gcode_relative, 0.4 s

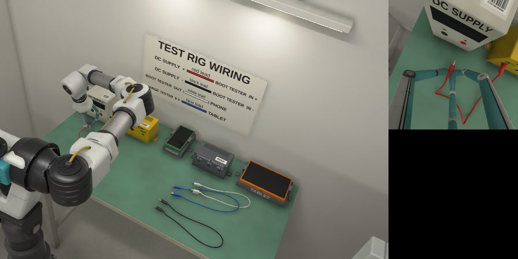R 588 124 48, 29 -4 -96, -16 -99 -1, 5, tips 0 -20 197, 4 -1 200, -3 -1 198. Base. Camera -438 -610 1233, 71 18 -68, 37 -91 16

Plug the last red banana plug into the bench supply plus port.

G91 G1 X14.0 Y-1.7 Z1.0 A0.0 B-0.5 C0.5 S22.7
